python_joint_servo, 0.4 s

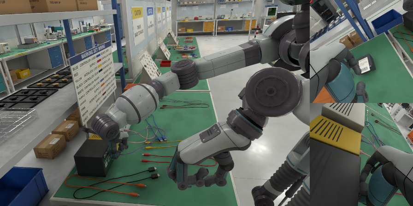R joints 95 -5 -99 43 68 -107 156, 807 56 43, 5 0 -100, -25 -97 -2, 0, tips 23 45 132, 29 64 135, 9 55 80. L joints 118 106 -94 136 67 -68 44, 467 494 309, 1 1 -100, -98 -18 -1, 10, tips 24 -37 133, 26 -80 135, 9 -54 93. Torso joints 512. Base. Camera 495 863 675, 14 -90 -40, -99 -14 -5
right.servo_j([1.652, -0.094, -1.724, 0.754, 1.194, -1.862, 2.718])
right.gripper.move(0.000)
right.move_thumb(0.023, 0.045, 0.132)
right.move_index(0.029, 0.064, 0.135)
right.move_middle(0.009, 0.055, 0.080)
left.servo_j([2.068, 1.851, -1.636, 2.371, 1.173, -1.186, 0.762])
left.gripper.move(0.010)
left.move_thumb(0.024, -0.037, 0.133)
left.move_index(0.026, -0.080, 0.135)
left.move_middle(0.009, -0.054, 0.093)
torso.move(0.512)
base.move(0.000, 0.000, 0.000)

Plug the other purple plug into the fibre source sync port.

right.servo_j([1.650, -0.096, -1.725, 0.751, 1.192, -1.860, 2.719])
right.gripper.move(0.011)
right.move_thumb(0.025, 0.035, 0.134)
right.move_index(0.026, 0.080, 0.135)
right.move_middle(0.009, 0.054, 0.093)
left.gripper.move(0.009)
